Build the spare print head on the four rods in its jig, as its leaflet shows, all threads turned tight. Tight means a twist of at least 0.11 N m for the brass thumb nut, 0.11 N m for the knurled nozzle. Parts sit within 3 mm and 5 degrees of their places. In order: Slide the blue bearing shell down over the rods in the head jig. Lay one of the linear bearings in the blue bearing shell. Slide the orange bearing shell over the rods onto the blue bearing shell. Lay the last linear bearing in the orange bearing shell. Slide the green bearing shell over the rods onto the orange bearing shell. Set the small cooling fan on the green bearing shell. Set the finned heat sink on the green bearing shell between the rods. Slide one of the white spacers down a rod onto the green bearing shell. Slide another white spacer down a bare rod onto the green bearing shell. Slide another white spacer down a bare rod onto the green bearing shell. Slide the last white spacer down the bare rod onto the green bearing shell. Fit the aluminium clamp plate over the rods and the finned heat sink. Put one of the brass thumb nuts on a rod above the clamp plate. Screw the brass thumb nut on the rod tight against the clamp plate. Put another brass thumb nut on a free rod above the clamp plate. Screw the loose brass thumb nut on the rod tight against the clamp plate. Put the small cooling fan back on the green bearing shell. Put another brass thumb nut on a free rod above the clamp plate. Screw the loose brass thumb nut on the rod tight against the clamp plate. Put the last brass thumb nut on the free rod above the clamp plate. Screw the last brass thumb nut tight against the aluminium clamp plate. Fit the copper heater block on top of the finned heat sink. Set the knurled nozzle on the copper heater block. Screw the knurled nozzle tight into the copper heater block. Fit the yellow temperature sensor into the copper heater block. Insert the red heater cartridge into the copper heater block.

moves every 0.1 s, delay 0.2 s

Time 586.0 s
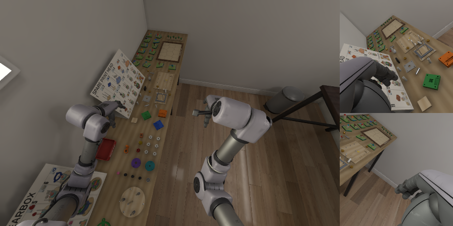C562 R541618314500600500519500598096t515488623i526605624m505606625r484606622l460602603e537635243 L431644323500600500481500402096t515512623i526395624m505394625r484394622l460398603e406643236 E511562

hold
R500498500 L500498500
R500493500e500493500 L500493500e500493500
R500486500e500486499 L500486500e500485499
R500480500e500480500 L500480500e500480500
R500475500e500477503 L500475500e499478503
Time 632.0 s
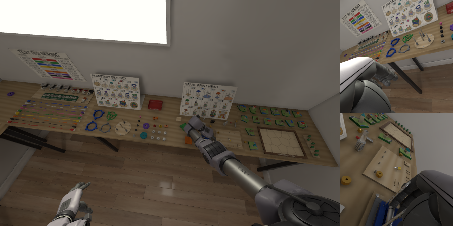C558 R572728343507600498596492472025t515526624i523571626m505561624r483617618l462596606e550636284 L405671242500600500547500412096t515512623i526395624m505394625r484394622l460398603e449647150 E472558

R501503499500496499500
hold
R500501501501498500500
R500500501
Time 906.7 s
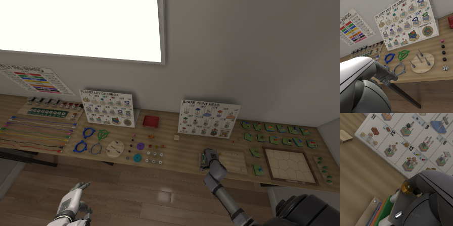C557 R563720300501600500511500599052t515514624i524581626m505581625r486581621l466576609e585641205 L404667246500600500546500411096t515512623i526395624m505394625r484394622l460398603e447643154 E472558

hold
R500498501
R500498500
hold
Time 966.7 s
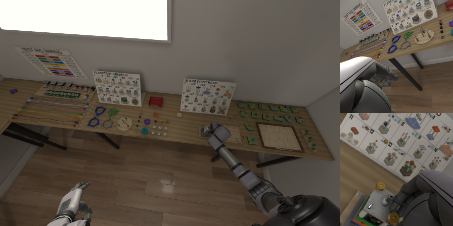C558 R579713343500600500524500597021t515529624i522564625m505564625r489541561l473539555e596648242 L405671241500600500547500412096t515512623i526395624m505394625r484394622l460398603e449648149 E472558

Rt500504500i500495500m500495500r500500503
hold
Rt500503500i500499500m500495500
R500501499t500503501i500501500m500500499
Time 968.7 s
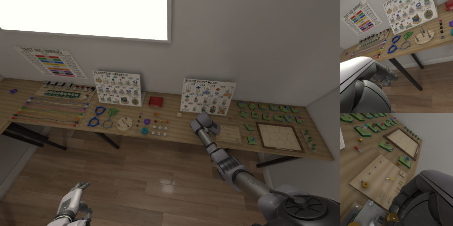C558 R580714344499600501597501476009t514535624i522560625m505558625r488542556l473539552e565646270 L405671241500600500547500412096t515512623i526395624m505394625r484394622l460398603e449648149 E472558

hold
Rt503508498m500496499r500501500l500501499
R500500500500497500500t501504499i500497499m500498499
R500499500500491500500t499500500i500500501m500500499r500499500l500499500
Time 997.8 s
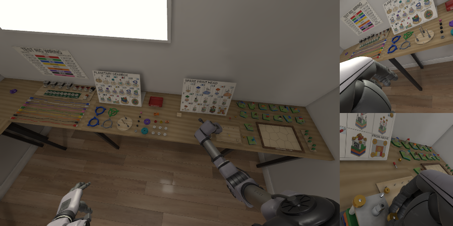C558 R579714344500600501589500546009t514536624i522561625m505559624r488543555l472540551e576651252 L405671241500600500547500412096t515512623i526395624m505394625r484394622l460398603e449648149 E472558

Ri500501500
Rt500497500i500504500m500504500
Rt501494500i500505500m500506501r500498504l500498504
Ri500503500r500497506l500499504
Rm500502501r500497507l500499505
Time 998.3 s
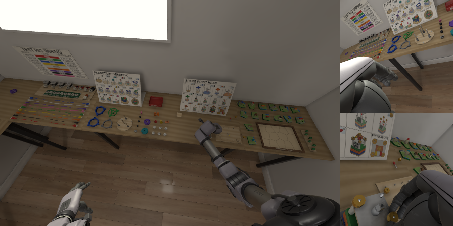C558 R579714343500600501589500546014t514533624i522564625m505561624r488543555l472540551e576651252 L405671241500600500547500412096t515512623i526395624m505394625r484394622l460398603e449648149 E472558

Rt500499500i500498500m500499500r500499506l500499504
Rm500499500r500500504l500499504
hold
Rr500500501
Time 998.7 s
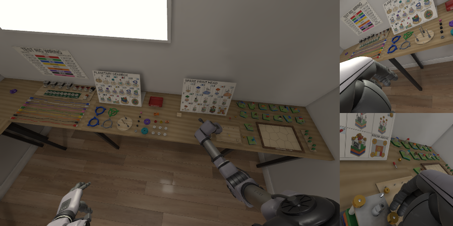C558 R579714344500600501589500546023t515528624i522566625m505566625r489540563l473539557e576651252 L405671241500600500547500412096t515512623i526395624m505394625r484394622l460398603e449648149 E472558

Rr500500501
R500499500500490500500
R500498500500469500500
R501498499500453500500
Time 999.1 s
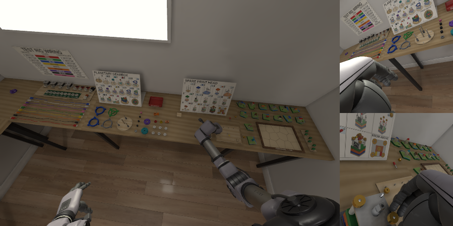C558 R579714344500600501588500547022t515528624i522565625m505565625r489540566l473538559e576651252 L405671241500600500547500412096t515512623i526395624m505394625r484394622l460398603e449648149 E472558

R501500498500448500500
R500501499500456500500
R500500500501477501500
hold
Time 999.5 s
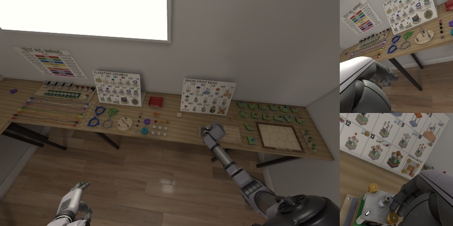C558 R579713343500600500541500591022t515528624i522565625m505565625r489540566l473538559e589650244 L405671241500600500547500412096t515512623i526395624m505394625r484394622l460398603e449648149 E472558

hold
R500501499500500500500
hold
R500500500
Rt500501500i500498500m500498500
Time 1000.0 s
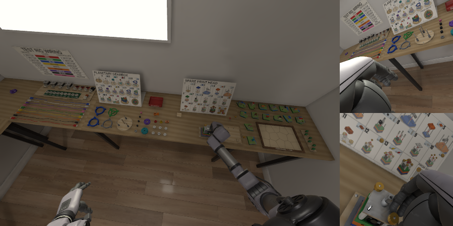C558 R579713343499600501530499596022t515528624i522565625m505565625r489540566l473538559e594648242 L405671241500600500547500412096t515512623i526395624m505394625r484394622l460398603e449648149 E472558

Rt500503500i500496500m500496500
hold
Rt500503500i500496500m500496500
Rt500503500i500495500m500501500
Rt500503501i500501500
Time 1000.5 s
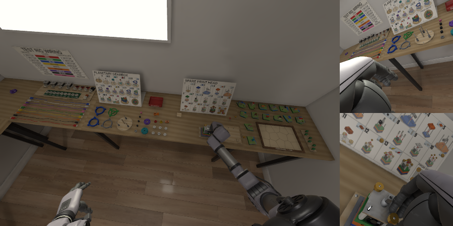C558 R579713343499600501530499595017t515530624i522562625m505562625r489540566l473538559e594648242 L405671241500600500547500412096t515512623i526395624m505394625r484394622l460398603e449648149 E472558

Rt500503501i500502500
Rt500504500
Rt500506500
Rt500506498i500496499m500498499
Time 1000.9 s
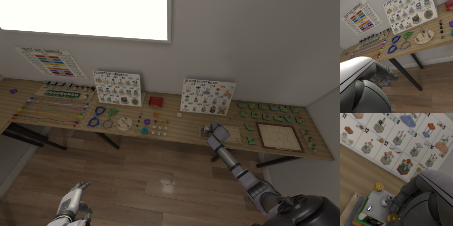C558 R579713343499600501530499595014t515534625i522562626m505563625r489540566l473538559e594648242 L405671241500600500547500412096t515512623i526395624m505394625r484394622l460398603e449648149 E472558

Rt502520492i499489496m500491496r500500498l500500498
Rt504532484i499482493m500484493r500500497
Rt505535481i498480492m500483492r500500497l500500498
Rr500500497l500500498
Rt506532483m500486493r500500497l500500498
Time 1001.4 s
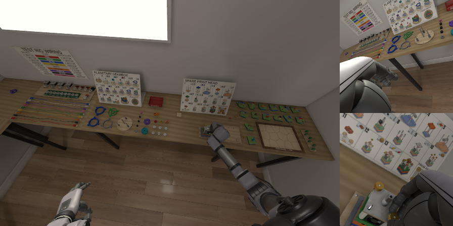C558 R579713343499600501530499595008t514538624i522561625m505561624r489540564l473538558e594648242 L405671241500600500547500412096t515512623i526395624m505394625r484394622l460398603e449648149 E472558

Rt505524489i499484494m500489495r500500497l500500498
Rt505523490m500489496r500500497l500500498
Rr500501497l500501498
Rl500501498
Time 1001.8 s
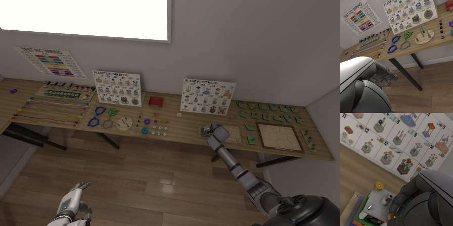C558 R579713343499600501530499595008t514538624i522562625m505561624r489540560l473538555e594648242 L405671241500600500547500412096t515512623i526395624m505394625r484394622l460398603e449648149 E472558

R500500500500503500500
R500501500500510500500m500490495r500501498l500501498
R499501501500515500500
R500501501500517500500t505527488m500489495r500501499
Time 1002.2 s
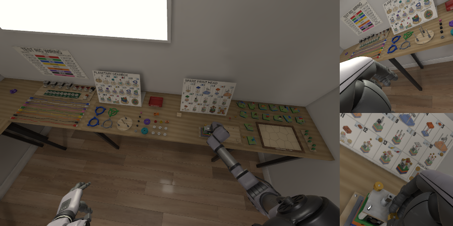C558 R579713343499600501533499594008t515538624i522561625m505561624r488541557l473539553e594649242 L405671241500600500547500412096t515512623i526395624m505394625r484394622l460398603e449648149 E472558

R500500501500517500500t507530485i499483493m500488494r500501500
R500500500499518500500t507534482i499482492m500485493
R500500500499514500500t506534481i499483493m500483492
R500500500500507499500t505528486i499486495m500485493r500501499l500501499
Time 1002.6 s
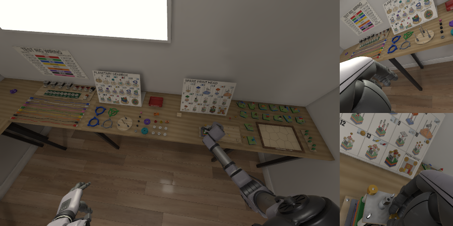C558 R579714343499600501555500583007t515538624i522559624m505562625r488542556l472540551e588650244 L405671241500600500547500412096t515512623i526395624m505394625r484394622l460398603e449648149 E472558

Rt504523490i499489496m500487494
Rt505527487i499487495m500485493
Rt506530485i499485494m500484492
Rt506534482i499483493m500482491
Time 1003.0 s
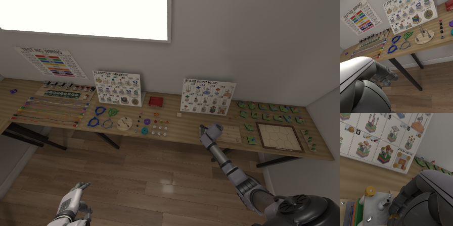C558 R579714344500600501563499577007t515538623i521559625m505562625r488543555l472541551e585651245 L405671241500600500547500412096t515512623i526395624m505394625r484394622l460398603e449648149 E472558

Rt506533482
R500501499r500500501
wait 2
R501500499500507501500
R501500499500512501500
R500501500500509500500
hold
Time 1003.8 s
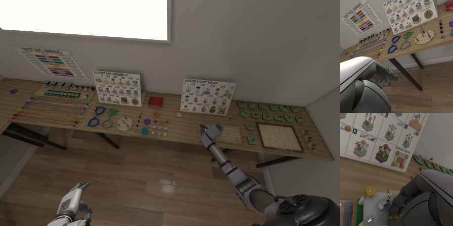C558 R579714343499600501568500573007t514539623i521558624m505563625r488544556l472541550e584651246 L405671241500600500547500412096t515512623i526395624m505394625r484394622l460398603e449648149 E472558

Rt508533482i499485493m500480490
hold
R500501499499501500500
R500501499499506500500
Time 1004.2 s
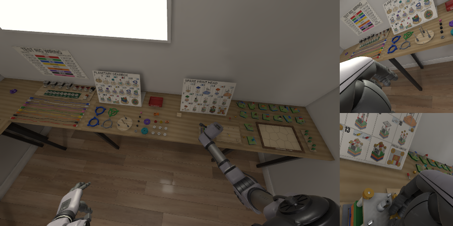C558 R579714344500600501572499570006t513539623i521558624m505563625r488544556l472541550e582651247 L405671241500600500547500412096t515512623i526395624m505394625r484394622l460398603e449648149 E472558

R500500499500510500500
R500500499500508500500
hold
hold
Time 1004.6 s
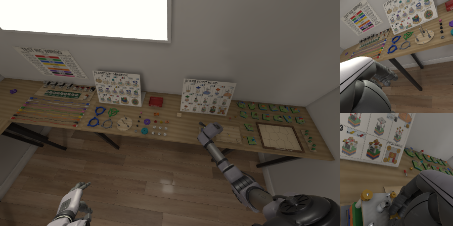C558 R579714343500600501576500564006t513539623i521557624m505563625r488544556l472541550e581651248 L405671241500600500547500412096t515512623i526395624m505394625r484394622l460398603e449648149 E472558

R500501500t510533482
hold
hold
R500500499500504500500
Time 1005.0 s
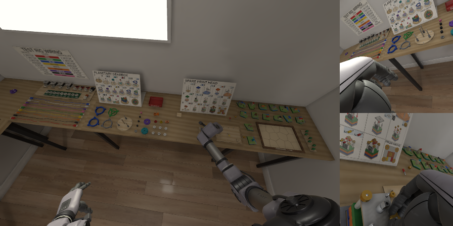C558 R579714344500600501578500562006t515539623i521557624m505562625r488544556l472541550e580651249 L405671241500600500547500412096t515512623i526395624m505394625r484394622l460398603e449648149 E472558

R500500500500509500500t500524486i499488495m500488495
R499502499500508500500t500517491i499486495m500496499
Rt501517490i499485494m500496498
R498503498t502518489i499483493m500495497
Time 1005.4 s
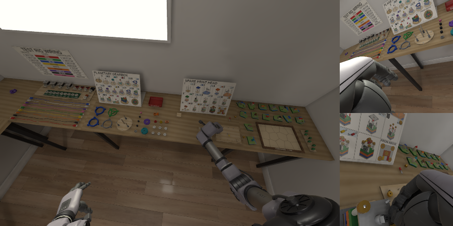C558 R580713344500600501583499556000t518553618i521557624m505550620r488544556l472541550e579651250 L405672241500600500547500412096t515512623i526395624m505394625r484394622l460398603e449648149 E472558

R498503498499501501500
Rt498486506i500502501m500509505r500497507l501497507
Rt498489506i500498501r501497510l501497509
R500501499500500500500i500497501
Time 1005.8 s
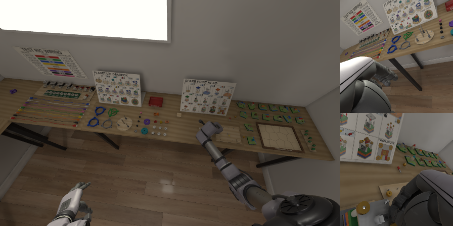C558 R580713344500600501584499555000t517553618i521558624m505551620r488543556l472541551e578651250 L405672241500600500547500412096t515512623i526395624m505394625r484394622l460398603e449648149 E472558

R500501499t498495503i500495500m500504502
Rt499496502i499494499
Rt500503499i499494498m500496499
Rt502518491i499487494m500489495r500500497l500500498
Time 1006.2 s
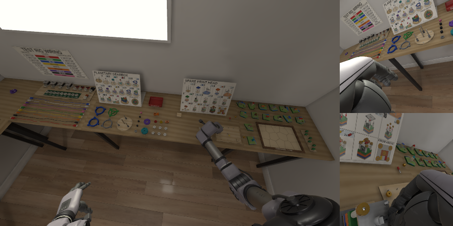C558 R580712344500600501584499555000t516546623i521557626m505559625r489540566l473538559e578651250 L405672241500600500547500412096t515512623i526395624m505394625r484394622l460398603e449648149 E472558

Rt503523488i499485493m500487494
R500501499t501513494i499489496m500495498r500500497l500500497
R500499499t501502498i499494498m500501500r500500497
Rt502512494i499489496m500496498l500500498
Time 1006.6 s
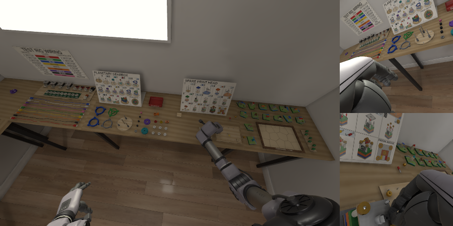C558 R579713344500600501584499555000t515549622i521556625m505553623r489540563l473538558e578651250 L405671241500600500547500412096t515512623i526395624m505394625r484394622l460398603e449648149 E472558

R500498500t504524486i499482492m500490494r500500497l500500498
R500497501t505529483i498479491m500487493r500501497l500500498
R500496500t505526485i498480491m500489494l500501498
R499496500t505524486r500501497l500501498
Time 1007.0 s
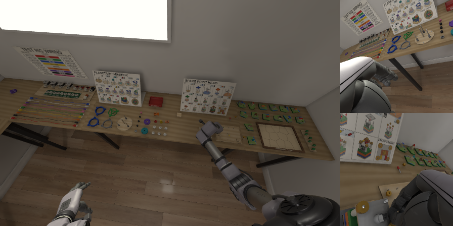C558 R580712344500600501584499555000t515550621i521556626m505553623r489541560l473538555e578651250 L405671241500600500547500412096t515512623i526395624m505394625r484394622l460398603e449648149 E472558

R500495500t505525485r500501498l500501498
R500494500t505526484i498479490m500489494l500501498
R500494500r500501499
R500493500t505527484m500488494l500501499
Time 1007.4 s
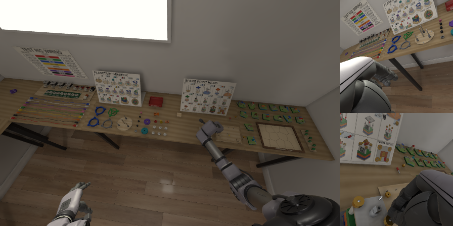C558 R579710344500600501584499555000t515551621i521556626m505552622r488542556l473539552e579651250 L405671241500600500547500412096t515512623i526395624m505394625r484394622l460398603e449648149 E472558

R501493500t505524485i498481491m500490494r500501499l500501499
R501495500t503517490i499485494m500493497r500501498l500501498
Rt502509495i499489496m500497499r500501498
Rt500501498i499494498m500501501r500501498l500501498
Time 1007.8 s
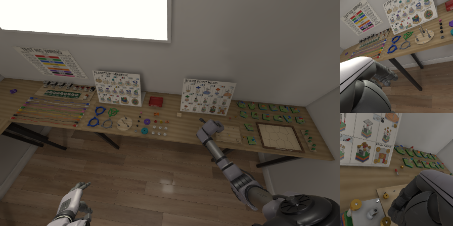C558 R580707344500600501584499555000t515551621i521556626m505552623r488543555l472540551e580651250 L405671241500600500547500412096t515512623i526395624m505394625r484394622l460398603e449648149 E472558

Rt499494501i500498500m500505502
Rr500500501l500500501
R500499499500496500500t499492501i500501500m500506502r500499503l500499503
R501498498499492500500t500487501i501508501m500507501r500499506l500499505
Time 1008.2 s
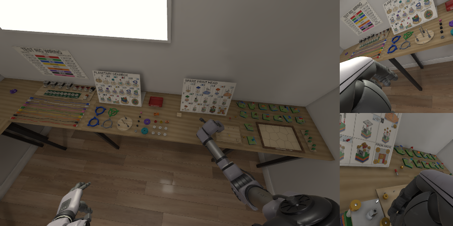C558 R580707344500600501584499555000t514547621i521556626m505555624r488544554l472541548e580651250 L405671241500600500547500412096t515512623i526395624m505394625r484394622l460398603e449648149 E472558

R503498497499489500500t500484502i501512501m500508501r500498508l501498506
R503497497500487500500t500487501i501509500m500506500l501497507
R503498496500488500500t500493501r500499505l501498506
R502498497499489500500i500501499r500499504
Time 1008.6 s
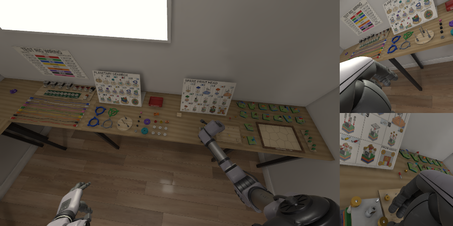C558 R580706343500600500576500565018t514532623i522565627m505564626r488542561l473539555e583651248 L405671241500600500547500412096t515512623i526395624m505394625r484394622l460398603e449648149 E472558

R501498498499492500500t501500501r500499503
R501499499500494501500i500499500
Ri500499500
R500500500500499500500i500499499m500499499
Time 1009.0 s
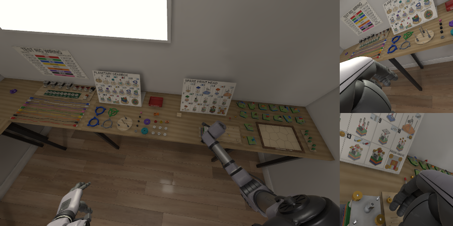C558 R581705341500600499566500575024t514527624i522566626m505566626r489540566l473537560e588650244 L405671241500600500547500412096t515512623i526395624m505394625r484394622l460398603e449648149 E472558

Rt500501500m500499500
R500500500
R500501500
R498507503
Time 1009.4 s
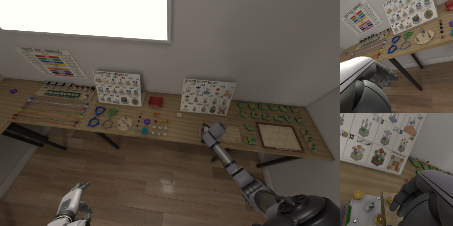C558 R581705341500600500565500576022t515528624i522565625m505565625r489540566l473537560e589650244 L405671241500600500547500412096t515512623i526395624m505394625r484394622l460398603e449648149 E472558

R495515507
R495512506
hold
hold
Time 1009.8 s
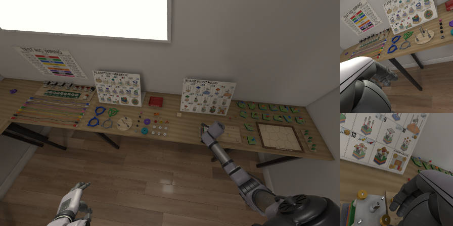C558 R580709343500600499565501576021t515529624i522565625m505565626r489540566l473537560e587650245 L405671241500600500547500412096t515512623i526395624m505394625r484394622l460398603e449648149 E472558

hold
R500506500501489500500
R500512500500478500500
R501511499500473500500
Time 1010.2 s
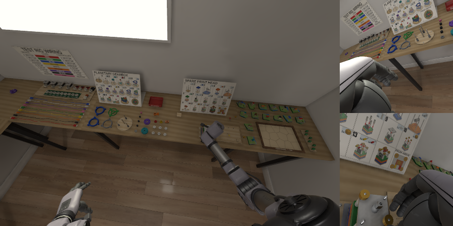C558 R579710344500600500563500577021t515529624i522565625m505565626r489540566l473537560e586651246 L405671241500600500547500412096t515512623i526395624m505394625r484394622l460398603e449648149 E472558

R501504500500475500500
R501501499500484500500
hold
hold
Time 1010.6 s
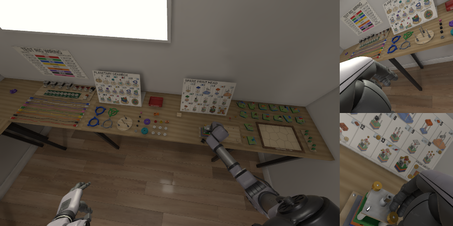C558 R580713343501600500532500595021t515529624i522565625m505565626r489540566l473537560e593649243 L405671241500600500547500412096t515512623i526395624m505394625r484394622l460398603e449648149 E472558

R500500500
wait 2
Rt500501500i500499500m500498499
Rt500504500i500496500m500494499
Rt500504500m500495500
Rt500504500i500496500m500496500
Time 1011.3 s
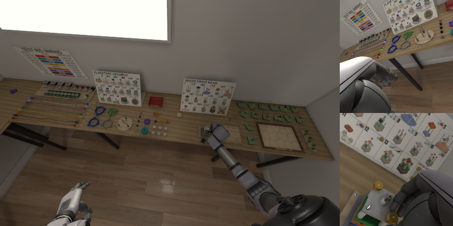C558 R580713343500600500530500595021t515529624i522565625m505564625r489540566l473537560e594648242 L405671241500600500547500412096t515512623i526395624m505394625r484394622l460398603e449648149 E472558

Rt500504500i500501500m500501500
Rt500504500i500501500
Rt501505498i500496499m500496499
Rt502519493i499488497m500489496r500500497l500500498
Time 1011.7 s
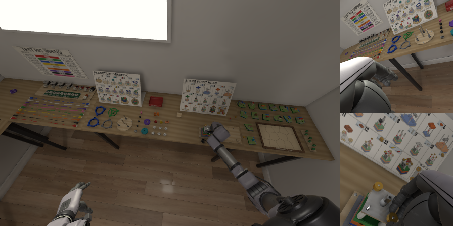C558 R580713343500600500530500595013t515533624i522562625m505560625r489540566l473537560e594648242 L405671241500600500547500412096t515512623i526395624m505394625r484394622l460398603e449648149 E472558

Rt504531485i499482494m500483492
Rt505535482i498480492m500483491r500500497l500500497
Ri498479491m500485492r500500497
Rt504531484i498480492m500487493r500500497l500500498
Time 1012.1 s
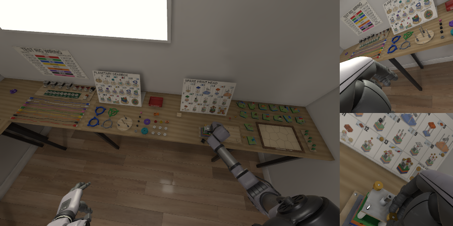C558 R580713343500600500530500595008t515537624i522561625m505557624r489540564l473538558e594648242 L405671241500600500547500412096t515512623i526395624m505394625r484394622l460398603e449648149 E472558

Rt503524490i499484494m500491496r500500497l500500498
Rr500501497l500500498
Rl500500498
Rr500501497l500501498
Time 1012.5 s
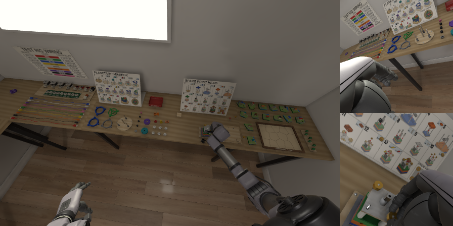C558 R580713343500600500530500595007t515537623i522562625m505556624r489540560l473538555e594648242 L405671241500600500547500412096t515512623i526395624m505394625r484394622l460398603e449648149 E472558

hold
Rt502519493i499488496m500493497
Rt501506498i500496499m500498499r500500501l500499500
Rt500499500i500501500m500501500l500499501
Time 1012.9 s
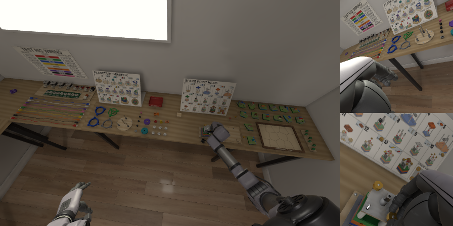C558 R580713343500600500530500595007t515537624i522562625m505556624r488542556l473538553e594648242 L405671241500600500547500412096t515512623i526395624m505394625r484394622l460398603e449648149 E472558

hold
Ri500501500r500500501
Rt500500499m500501500
Rt500498500i500503500m500503500
Rt500494500i500505500m500507500r500499502l500500502
Rm500507500r500499505l500500504
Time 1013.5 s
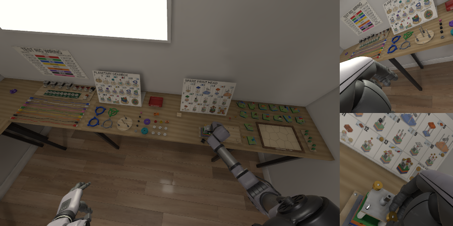C558 R580713343500600500530500595012t515534624i522564626m505558625r488542558l473537554e594648242 L405671241500600500547500412096t515512623i526395624m505394625r484394622l460398603e449648149 E472558

Ri500500499m500505500r500499505l500500504
Ri500498500m500501501r500500505l500500503
Ri500497500r500500503l500500502
R499500501
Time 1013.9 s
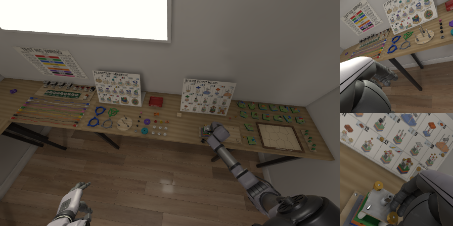C558 R580713343500600500530500595023t515529624i522568625m505566625r489540563l473537557e594648242 L405671241500600500547500412096t515512623i526395624m505394625r484394622l460398603e449648149 E472558

Rt500500501i500499500
R499499500r500500501
hold
hold
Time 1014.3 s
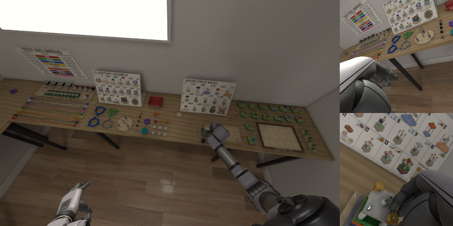C558 R579713344500600500530500595022t515528624i522565625m505565626r489540565l473537559e594649242 L405671241500600500547500412096t515512623i526395624m505394625r484394622l460398603e449648149 E472558

hold
R500501500
hold
hold
hold
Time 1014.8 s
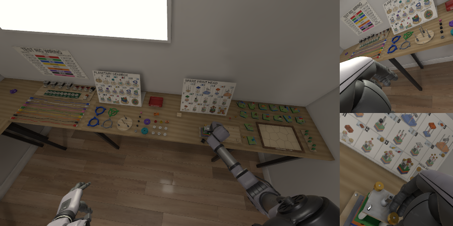C558 R579713343500600500530500595022t515529625i522565625m505565626r489540566l473537559e594649242 L405671241500600500547500412096t515512623i526395624m505394625r484394622l460398603e449648149 E472558

Rt500505500i500496500m500496500
Rt500506500i499494500m500494500
Rt500506500i499494500m500494500
Rt500506500i500499500
Rt501508497i500495498m500496498
Rt503522491i499488495m500489494r500500497l500500498
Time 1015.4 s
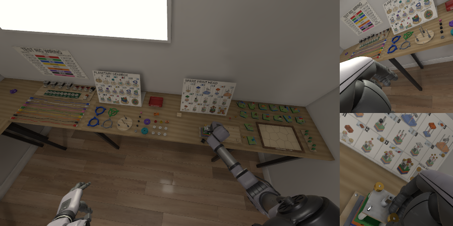C558 R579713343500600500530500595013t515533625i522561626m505561626r489540566l473537559e594649242 L405671241500600500547500412096t515512623i526395624m505394625r484394622l460398603e449648149 E472558

Rt504533483i498481492m500483490
R500500500t505536481i498479492m500481490r500500497l500500497
Rr500500497
Ri498479491r500500497l500500498
